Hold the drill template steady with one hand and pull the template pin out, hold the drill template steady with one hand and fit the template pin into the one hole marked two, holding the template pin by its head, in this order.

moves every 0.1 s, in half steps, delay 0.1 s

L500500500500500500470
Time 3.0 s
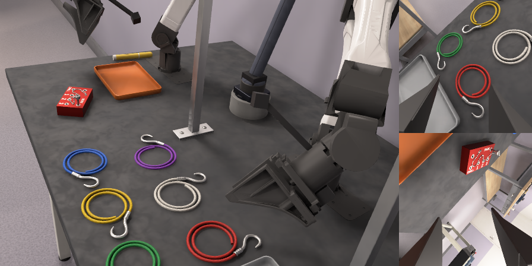C533 R436599503460562432539445426075 L529603368430568477524553582075

R500502500507492503500 L494498498491510496500
R502506501517480506500 L482494496475526493500
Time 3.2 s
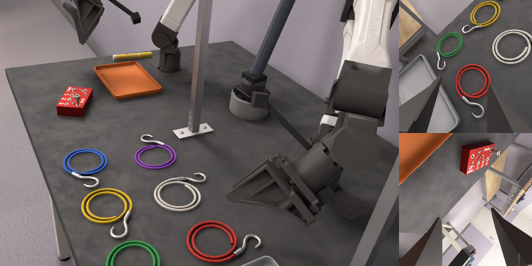C533 R436599503460562432539445426075 L529603368430568477524553582048

R502506494527464514500 L467492502459548489500
R499502485536446522500 L451488511443568487500
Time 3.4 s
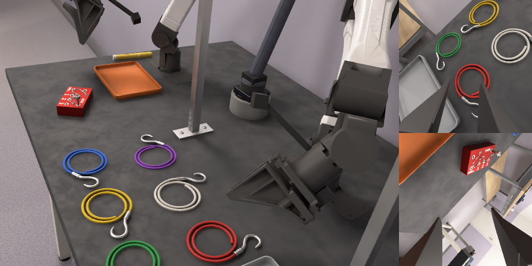C533 R437600503462563432543447427075 L527604369430569480530554579045

R495498473541430533500 L433482519429588490500
R493500463545416540500 L420482530422602492500
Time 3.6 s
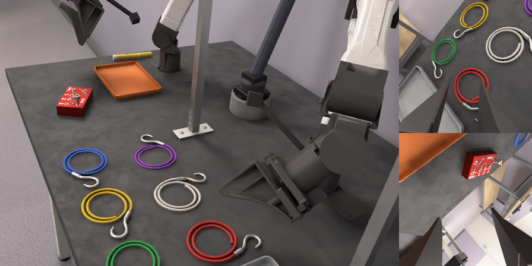C533 R437600500468566432555454430075 L523603371428568485544561566045

R487508455546408549500 L410486539417612494500
R479518447543404555500 L404488545415618500500
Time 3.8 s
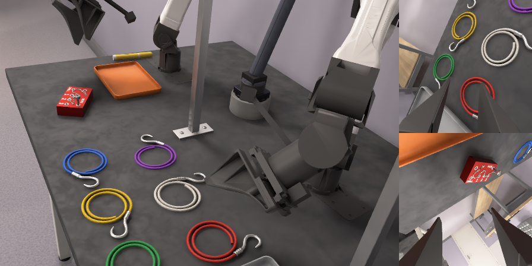C533 R436600496476569432572466439075 L517603375426567493558568544045

R486538448540406553500 L402492549412620505500
R497558452536410546500 L401496552413622510500
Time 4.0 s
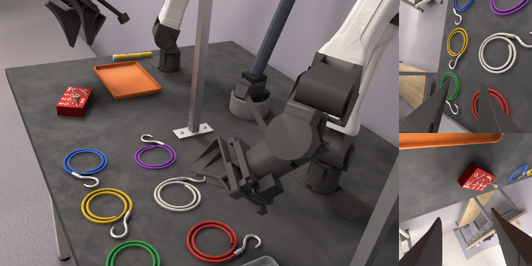C533 R437602492483573434586478454075 L510602380426567503566573516045

R504568456533418538500 L400498561415624517500
R503568463526428533500 L397494570417626526500
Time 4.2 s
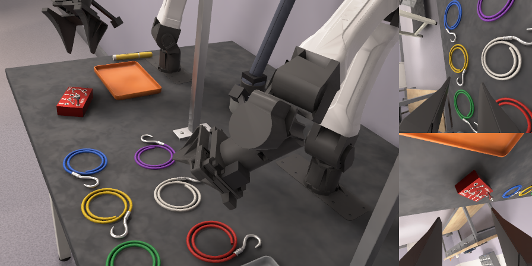C533 R438606488491576436595488471075 L503602385426566513565575485045

R502562471522442527500 L399496580424628531500
R503554480516454521500 L405502586430628533500
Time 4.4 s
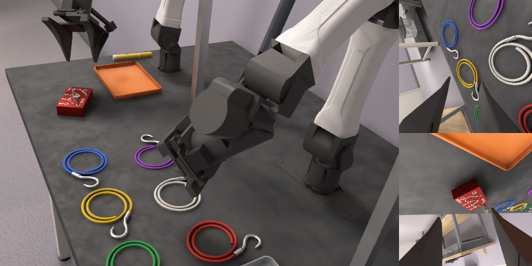C533 R439609485496579439599494486075 L496602391428566523553573456045

R502544488514468514500 L407506593433628535500
L409510600436626538500
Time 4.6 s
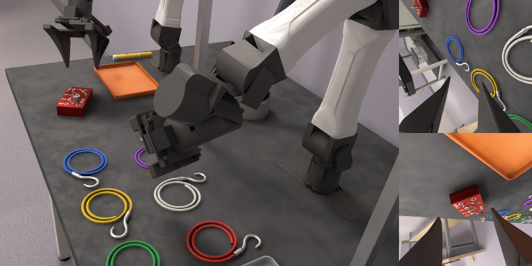C533 R439612483499581441600497494075 L489602397431565533532567433045

L408514607440628541500
R497516503504492506500 L406516612442628546500
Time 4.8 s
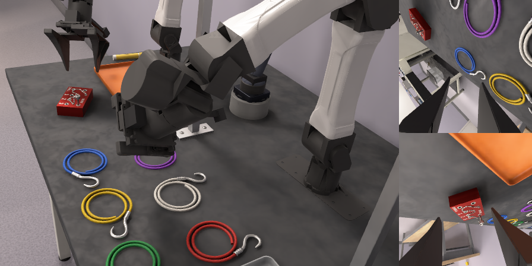C533 R439613483500581442600499497075 L482603404436565542506558419045

L404518618444626552500
L408520625450624554500
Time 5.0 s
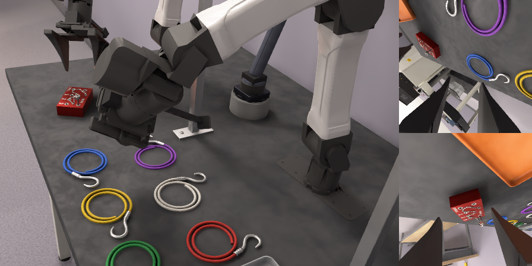C533 R439613483499581442600500498075 L475604413443564551476547415045

L414522630456618554500
L423522631463610552500
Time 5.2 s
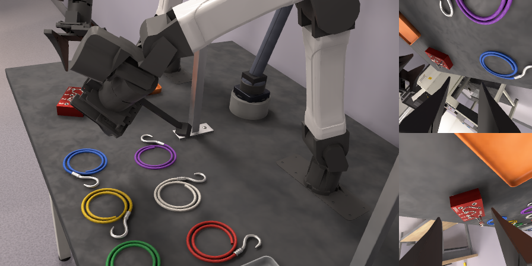C533 R439613483499581442600500499075 L468605422450564558450533420045

L434520623469598548500
L448520609476584542500
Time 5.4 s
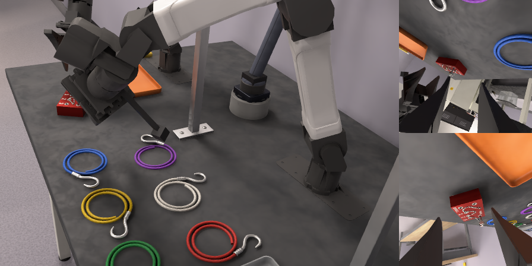C533 R439613483499581442600500499075 L462606431456563564429520432045

L462518588483568534500
L471514570488552525500
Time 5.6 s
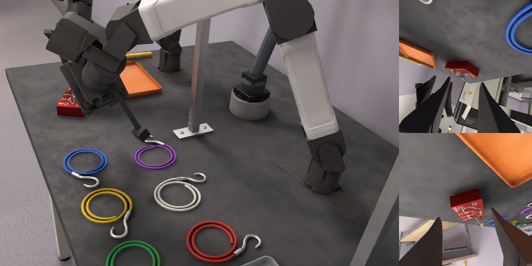C533 R439613483499581442600500499075 L459607438462563568417509445045

L482512549494538517500
L488510532
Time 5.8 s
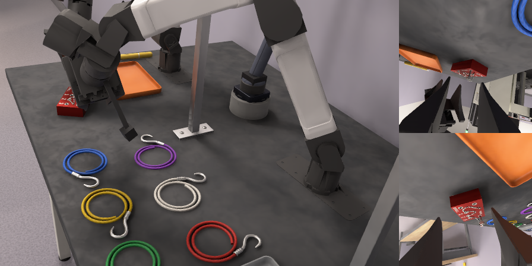C533 R439613483499581442600500499075 L457608442465563569412503453045

hold
hold
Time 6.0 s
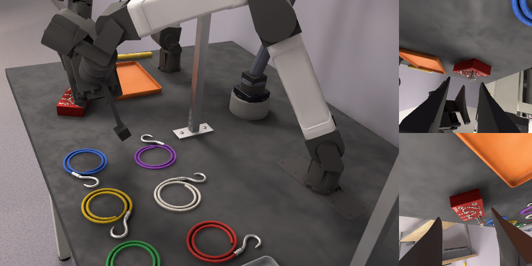C533 R439613483499581442600500499075 L456608443466563570410501456045

R500514500 L500506511
R495518490502498507500
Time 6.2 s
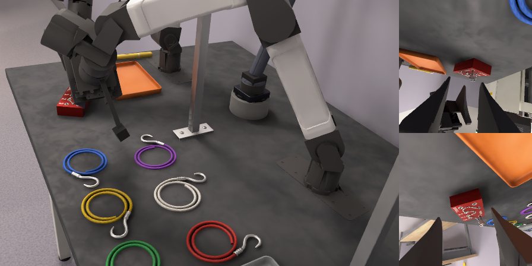C533 R439613483499581442600500499075 L456608443466563570410500456045

R490526477502498511500
R492534465501496513500
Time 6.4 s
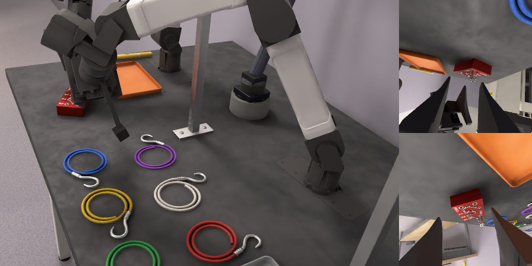C533 R438614482498581442600502499075 L456608443467563570410500457045

R497542458501494513500
R500550460502496511500
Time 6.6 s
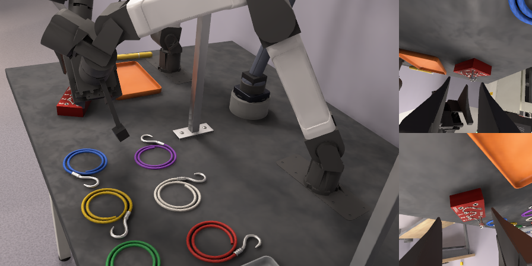C533 R439615479497581441600505502075 L456608443467563570410500457045

R502556467501496509500
R505558476502500505500
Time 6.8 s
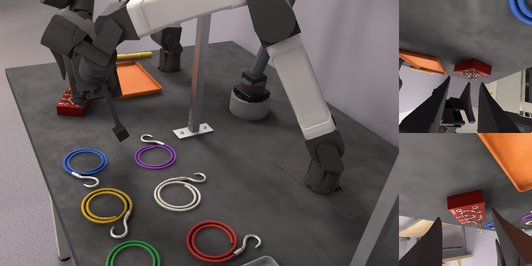C533 R439619476497581441600507505075 L456608443467563570410500457045

R504556484504502501500
R502548490
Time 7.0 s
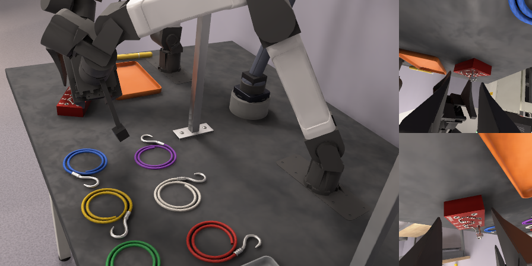C533 R440622475497581442600507505075 L456608443467563570410500457045

R503538493
R501528496502502501500
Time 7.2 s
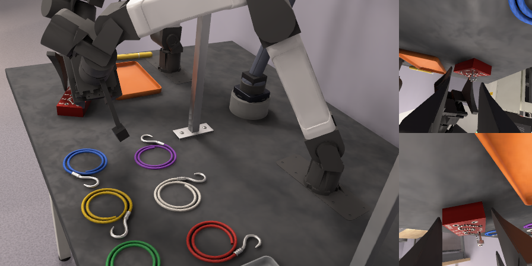C533 R440625475497581442600507505075 L456608443467563570410500457045

hold
hold
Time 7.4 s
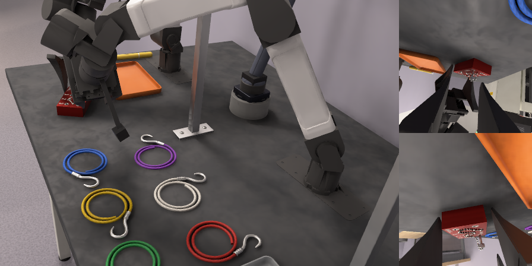C533 R440625474497581442600507505075 L456608443467563570410500457045

hold
R495502490499500502487
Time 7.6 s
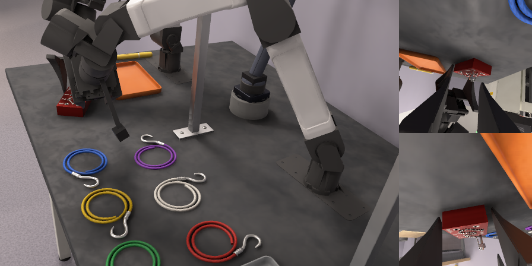C533 R440625474497581441600508505075 L456608443467563570410500457045

R489492479496498505500
R488488476496496505473
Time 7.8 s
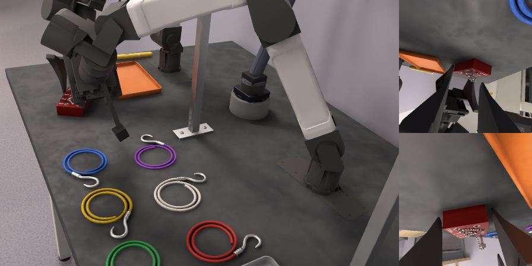C533 R439625474496581441600508505075 L456608443467563570410500457045

hold
hold
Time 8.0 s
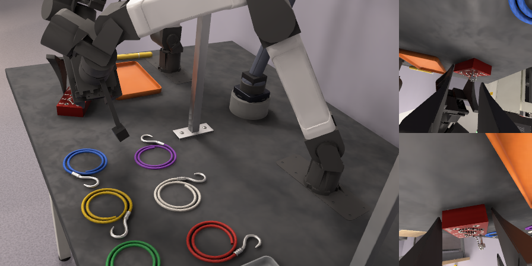C533 R439625473497581441599508506075 L456608443467563570410500457045

hold
hold
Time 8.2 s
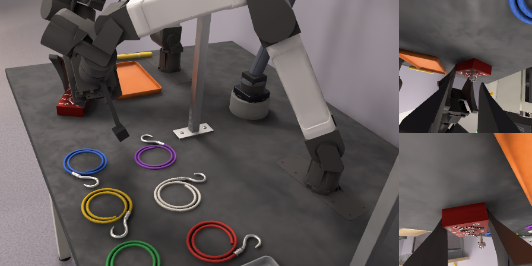C533 R439625473497581441599509506060 L456608443467563570410500457045

hold
R492492488
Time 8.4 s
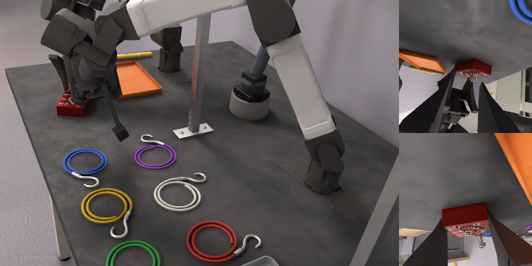C533 R439625473497581441599509506060 L456608443467563570410500457045

R497494497497500501500
R502494494498496499500
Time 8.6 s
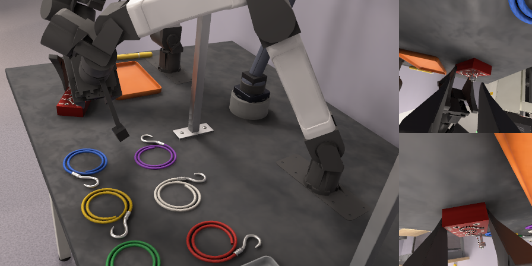C533 R439625473496581441599509506060 L456608443467563570410500457045

R507494488496488499500
R514494480497478497500
